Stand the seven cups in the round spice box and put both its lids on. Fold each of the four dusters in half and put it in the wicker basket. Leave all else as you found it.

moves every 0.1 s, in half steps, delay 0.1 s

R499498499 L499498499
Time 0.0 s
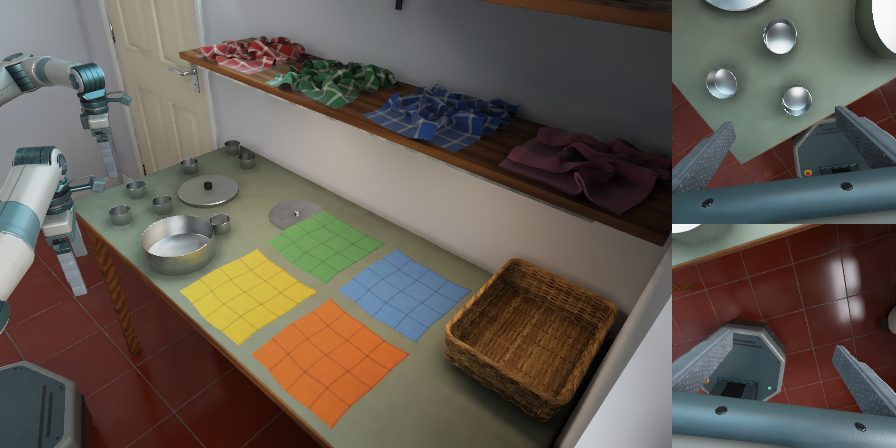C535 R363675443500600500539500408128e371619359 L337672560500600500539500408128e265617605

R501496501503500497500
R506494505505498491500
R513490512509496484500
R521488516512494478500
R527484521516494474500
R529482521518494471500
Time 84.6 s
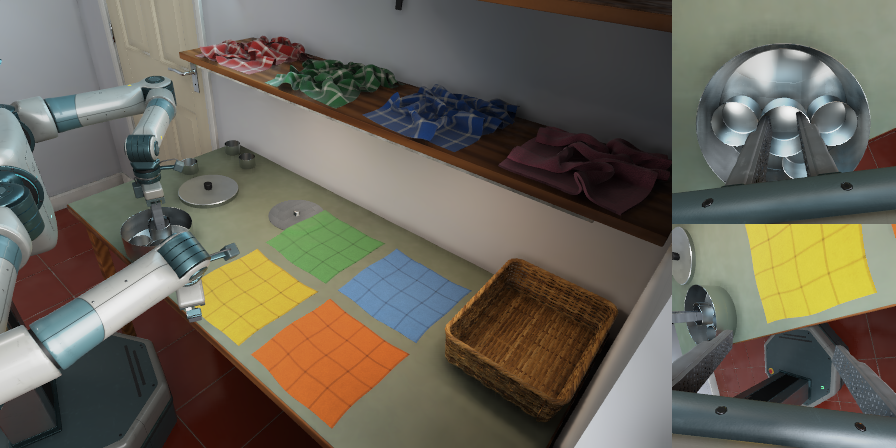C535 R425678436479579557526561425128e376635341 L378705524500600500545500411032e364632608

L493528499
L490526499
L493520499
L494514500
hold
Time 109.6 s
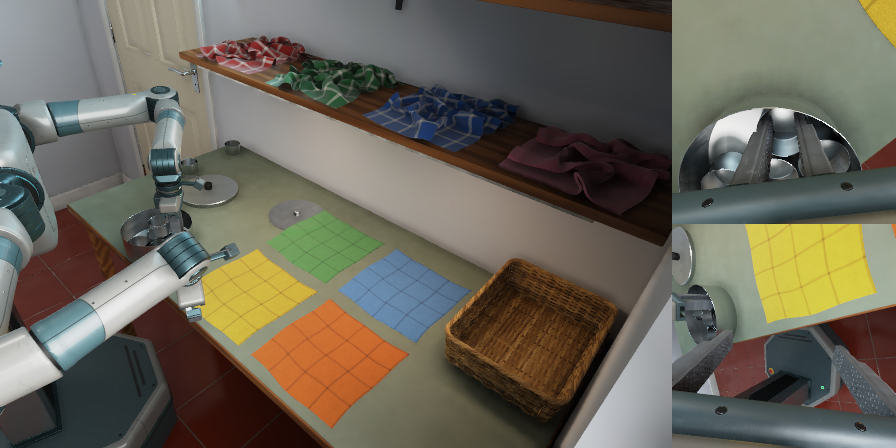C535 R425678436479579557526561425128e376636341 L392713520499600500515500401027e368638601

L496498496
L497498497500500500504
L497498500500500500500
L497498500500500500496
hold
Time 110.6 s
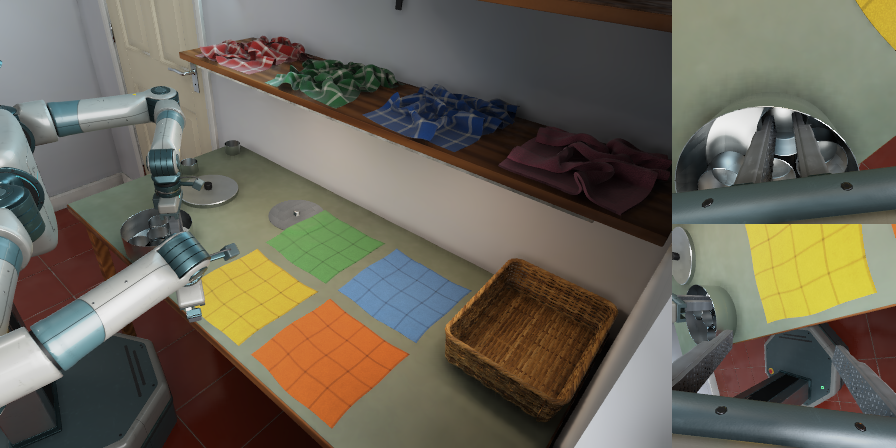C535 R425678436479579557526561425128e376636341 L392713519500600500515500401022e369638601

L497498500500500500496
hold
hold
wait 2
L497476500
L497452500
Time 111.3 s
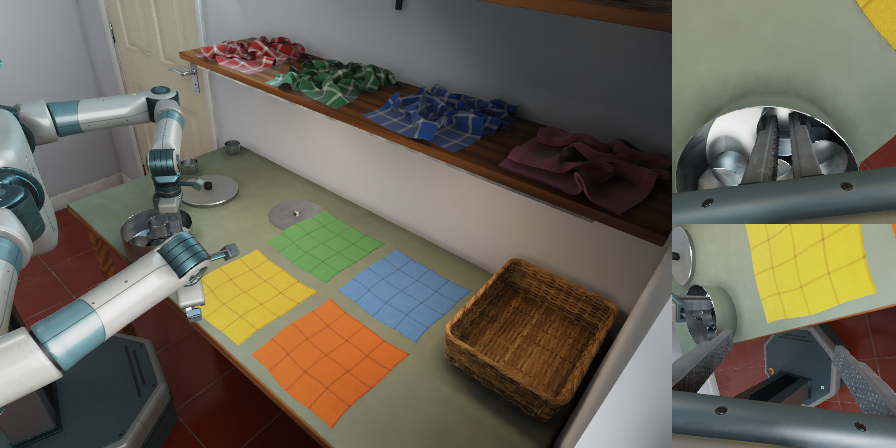C535 R425678436479579557526561425128e376636341 L392713519500600500515500401014e369638601

L499426504
L498418514
L501424547
L504440582
L507464609
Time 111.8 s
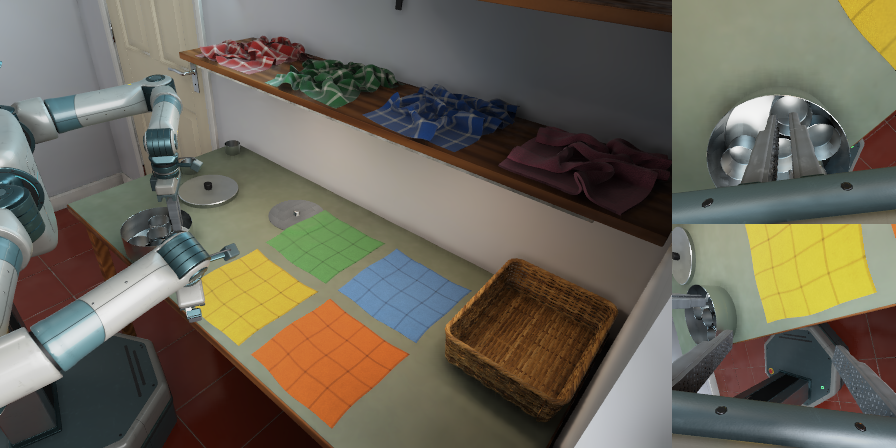C535 R425678436479579557526561425128e376636341 L392700522500600500515500401014e367629603

L507482614
L507496614
L507500614
L507502617
L507502617
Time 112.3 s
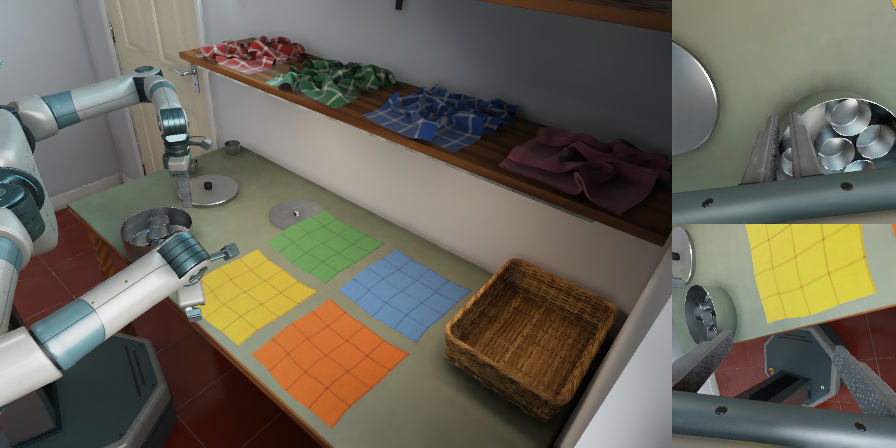C535 R425678436479579557526561425128e376636341 L394695548500600500515500401014e353628620

L506504616e431502559
Re503498500 L504508614
L504510614
L504512614
L504514614
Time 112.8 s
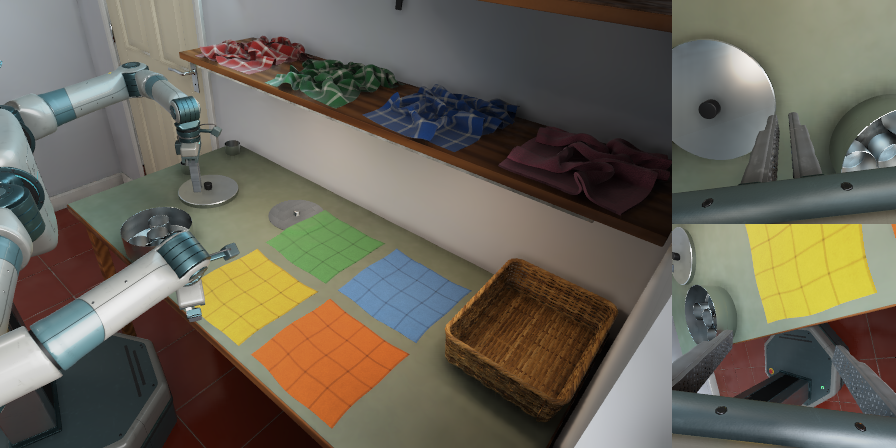C535 R425678436479579557526561425128e376636341 L396697570500600499515499401014e338629633

L504514614
L504510614
L506506616501498499500
L506502616501490499500
L507502614501482499500
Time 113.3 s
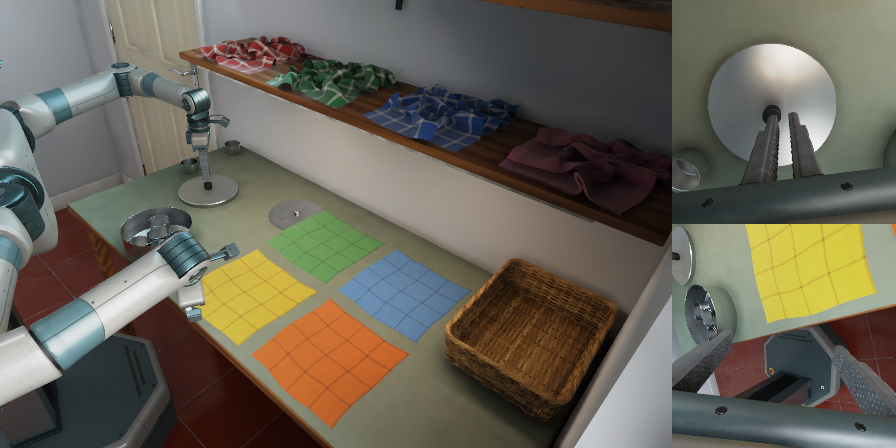C535 R425678436479579557526561425128e376636341 L398700597500600499516499401014e325632641

L507500614501476499500
L507500614500472500500
L506500613500472500500e478500510
L504500614500472500500e479496508
L506500616503474500500
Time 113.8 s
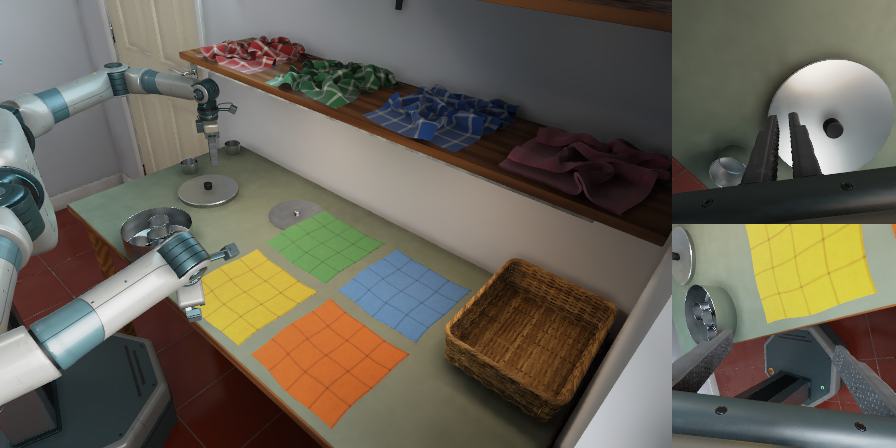C535 R425678436479579557526561425128e376636341 L399700622500600499533499406014e318633644

L507498614503474500500
L509498616503472500500
L507500614501472499500
L507500614501472499500
L507500614501474499500
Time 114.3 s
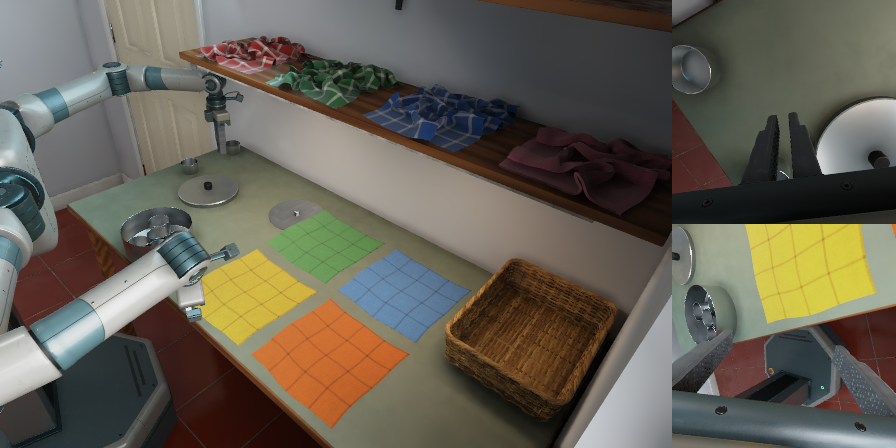C535 R425678436479579557526561425128e376636341 L401700644500600499550500413014e316633645

L509498616501474499500
L509498613503474500500e539494481
L508498604503474500500
L508498593503478500500
L507498573501482499500
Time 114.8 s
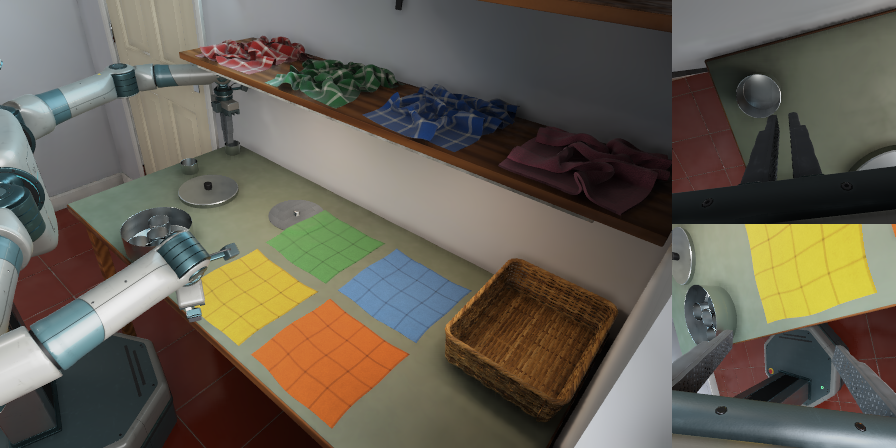C535 R425678436479579557526561425128e376637341 L404700670500600499567499426014e322633642

L504498552501488499500
L502498531503492500500
hold
hold
hold
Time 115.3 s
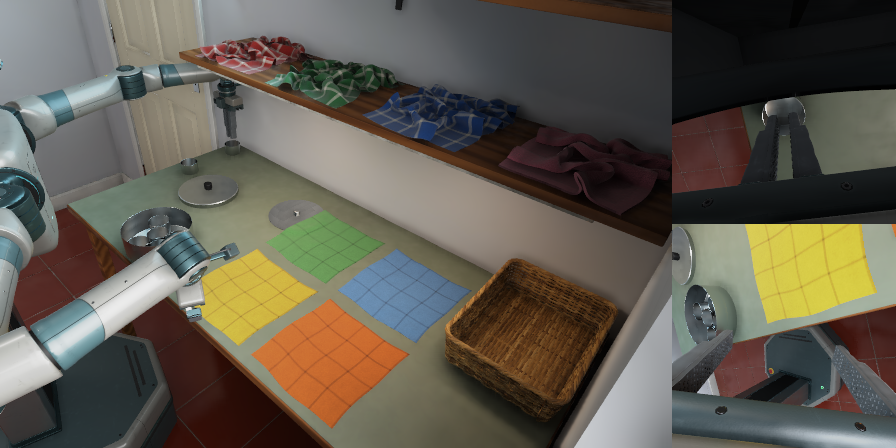C535 R425678436479579557526561425128e376637341 L404700679500600499573500431014e330634638

hold
hold
L497506500
L497514500
L497528500
L497536500
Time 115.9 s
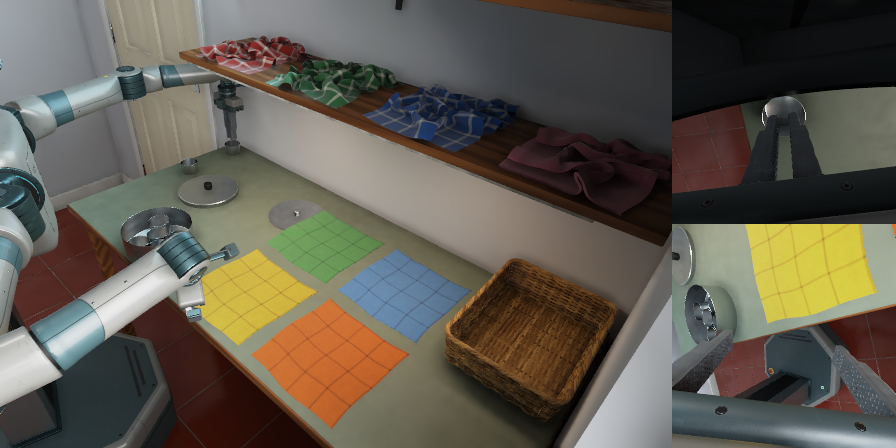C535 R425678436479579557526561425128e376637341 L405701679500600500573500431014e330634638

L497540500
L497542500
L497540500
L499534499
L499526499
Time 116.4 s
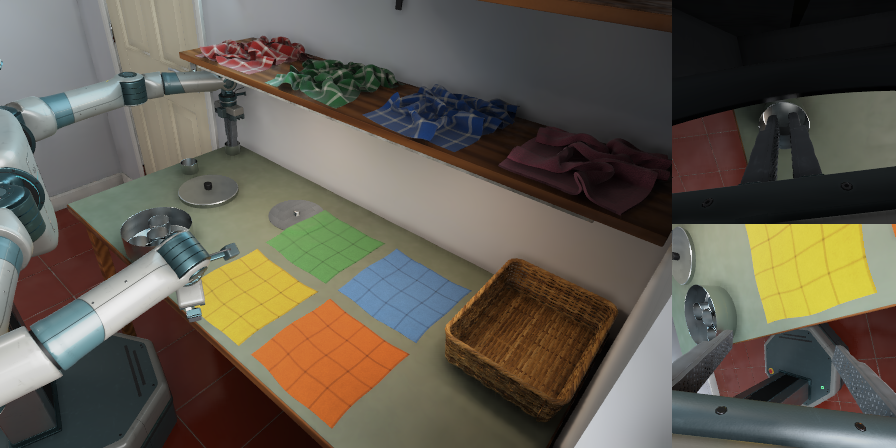C535 R425678436479579557526561425128e376637341 L405711679500600500573500431014e330639638

L497520500
hold
hold
hold
L499498499500500500526
hold
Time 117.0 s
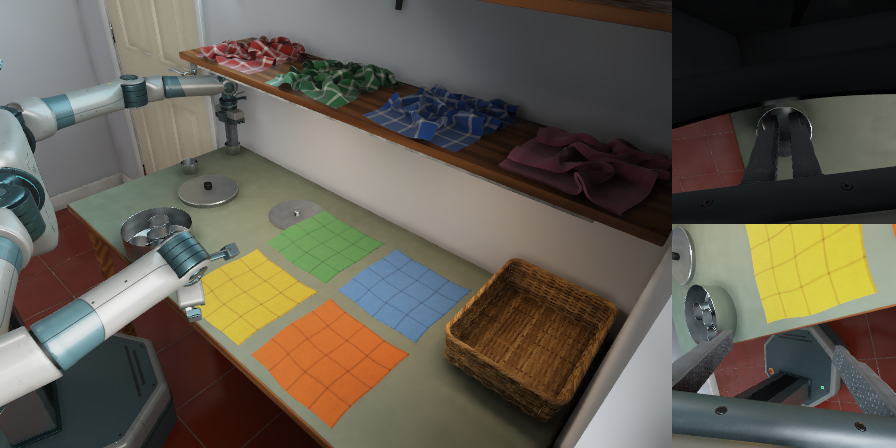C535 R425678436479579557526561425128e376637341 L405714679500600500573500431014e330641638

hold
hold
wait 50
L496498499
hold
hold
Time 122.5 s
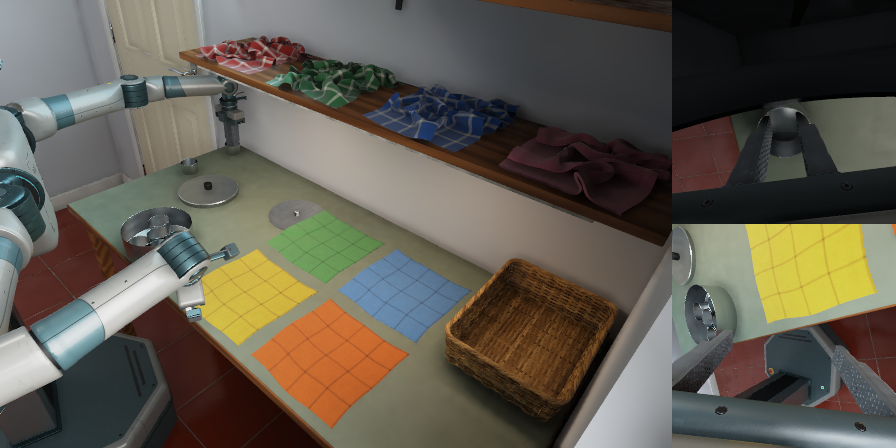C535 R425678436479579557526561425128e376637341 L405714679500600500573500431032e330641638

hold
hold
L497482492
L495464482
L493448466e471470514
L490444451e464468519
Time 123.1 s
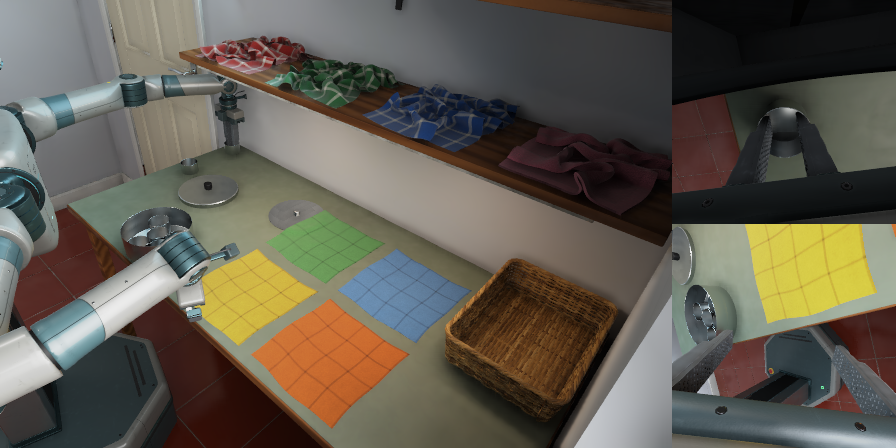C535 R425678436479579557526561425128e376637341 L404712678500600500573500431032e329640639

L488454433e461474519
L489466420e461480516
L487478410
L486484402
L486486396
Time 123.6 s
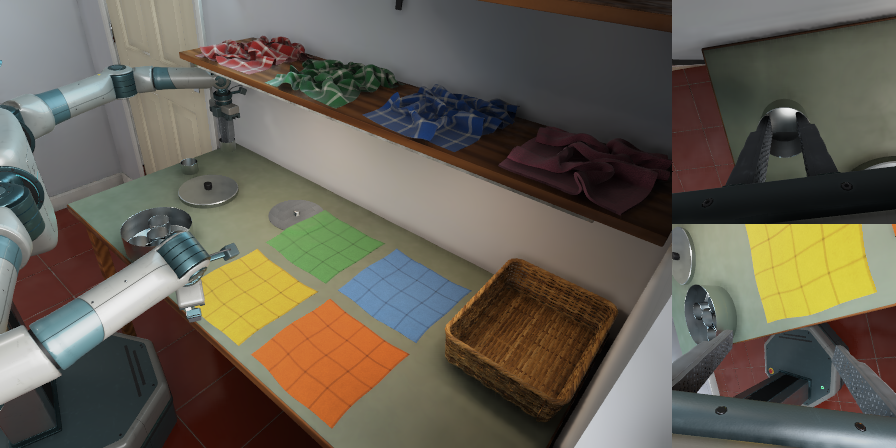C535 R425678436479579557526561425128e376636341 L403703664500600501573501431032e320634643

L486488393
L486492393
L486494393
L485496395e500496500
L485496397e504494498
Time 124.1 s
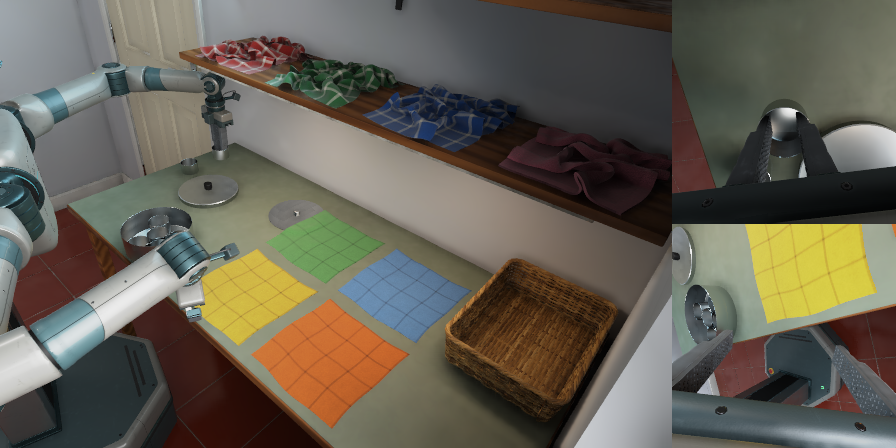C535 R425678436479579557526561425128e376636341 L400701642500600501573501431032e315634645

L485496400e508494497
L485496400e512498495
L485498400e512500495
L484498402e517502493
L484498402e522496490
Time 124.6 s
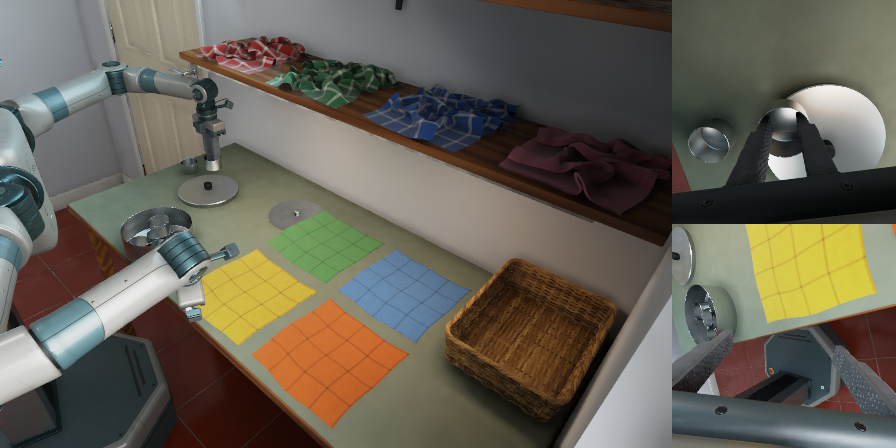C535 R425678436479579557526561425128e376636341 L398700620500600501573501431032e316632645

L484496402e526500489
L485492400e532496486
L484488402e532494486
L484484402
L485478403
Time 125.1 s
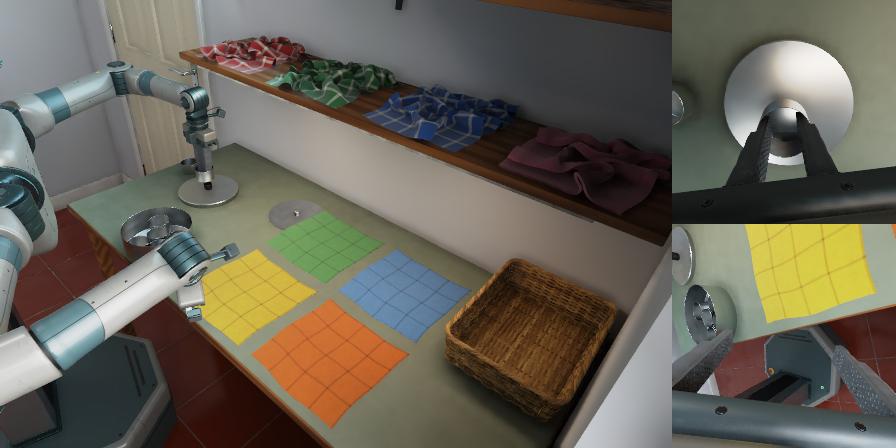C535 R425678436479579557526561425128e376636341 L395700598500600501573500431032e322632642

L485474403
L485474403499500499500
L485478403
L485482403499502499500
L485488403499504501500
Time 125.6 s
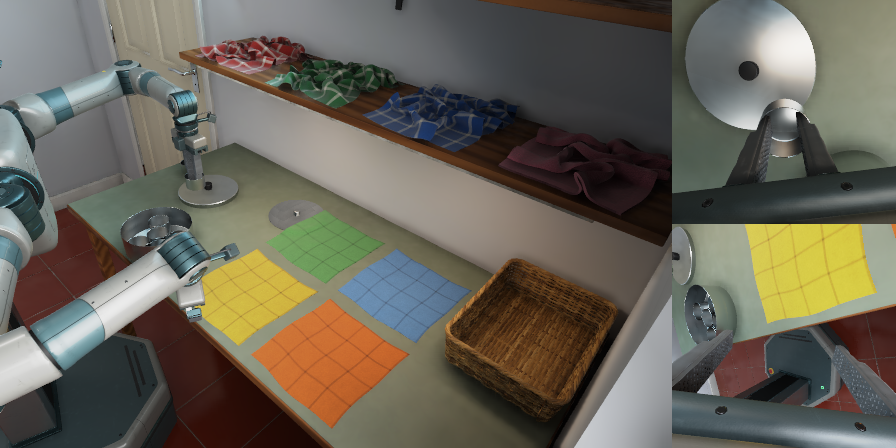C535 R425678436479579557526561425128e376636341 L392695577500600500573500431032e331629637

L484490402499508501500e559488459
L484494402500510500500e560486454
L484494402500512500500
L484496402499512499500
L485496403497512500500
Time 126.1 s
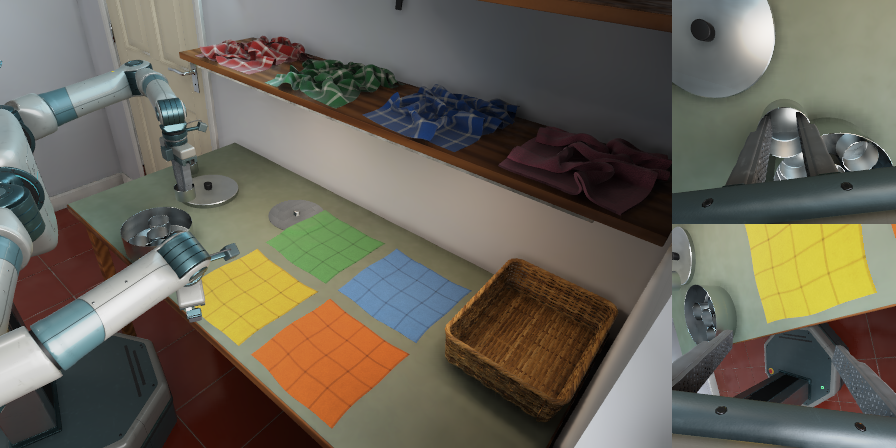C535 R425678436479579557526561425128e376636341 L389693556500600501569500428032e344626628

L485498409497510500500
L487498419500508500500
L490498437500506500500
L492498452500506500500
L494498473
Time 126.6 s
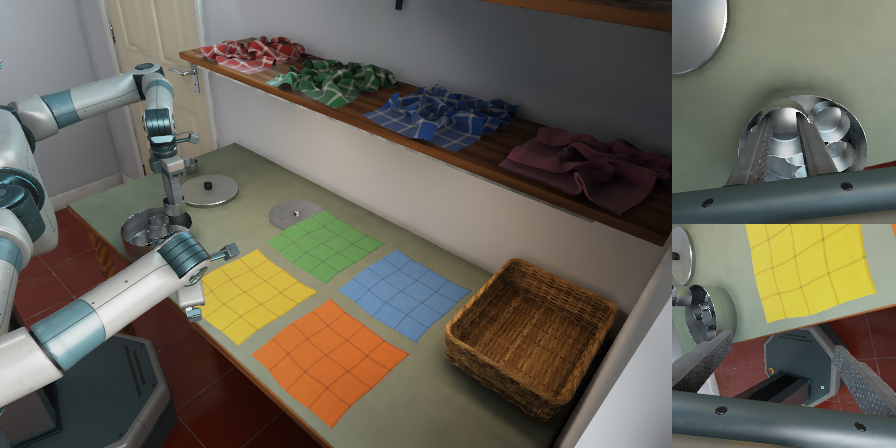C535 R425678436479579557526561425128e376636341 L387693537500600501564500423032e356625616

hold
hold
hold
hold
L497498500
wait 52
L499502501
L499506501
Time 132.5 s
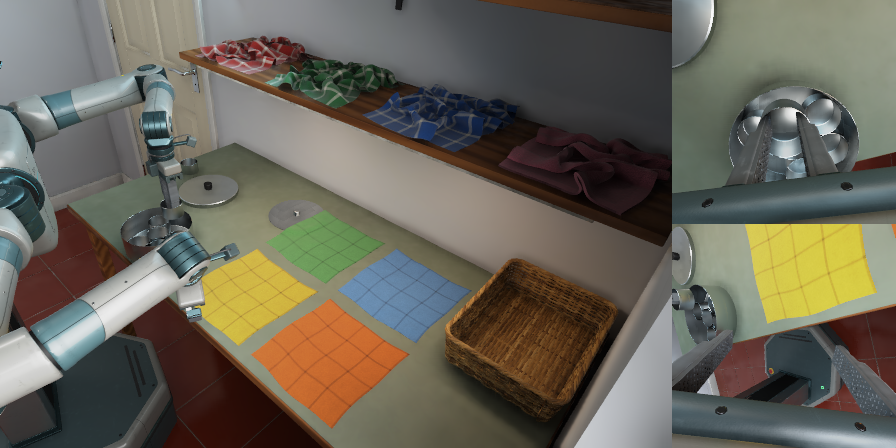C535 R425678436479579557526561425128e376636341 L387693534500600500562500422032e358625614

L499512501
L499512501
L499514501
L499512501
L500512503
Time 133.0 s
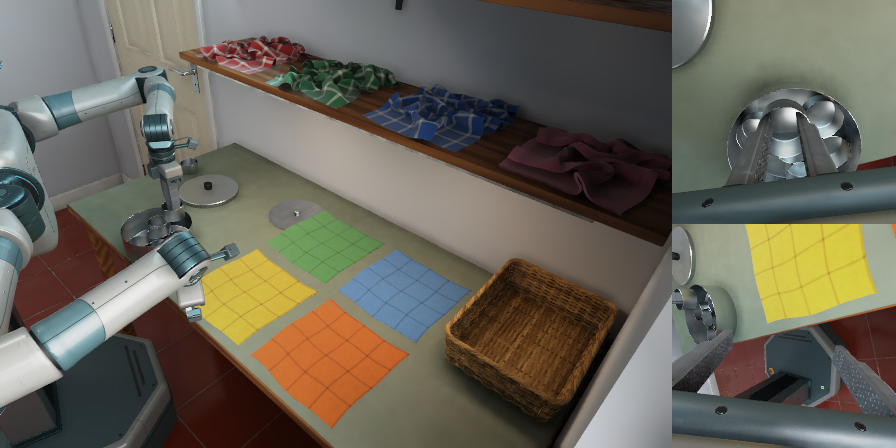C535 R425678436479579557526561425128e376636341 L387695534500600500562500422032e358626614

L500512503
L502512504
L502512504
L500512503
L499512501
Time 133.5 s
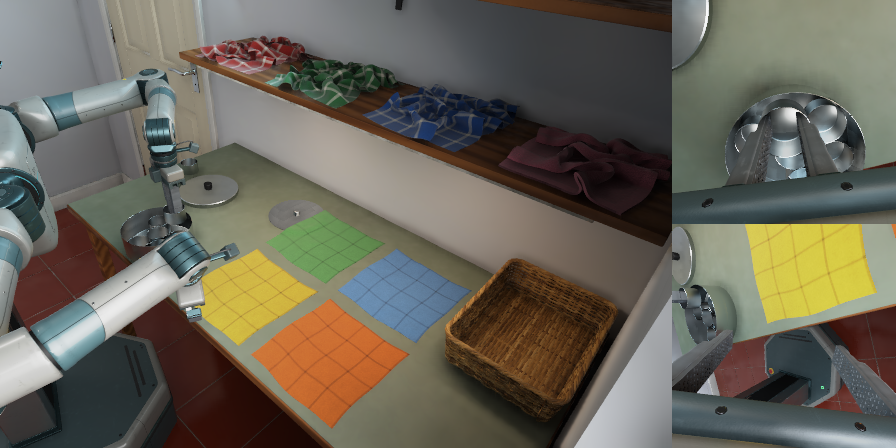C535 R425678436479579557526561425128e376636341 L388698535500600500562500422032e358629614

L499512501
L499512501
L499512501
L497514500
L497514500
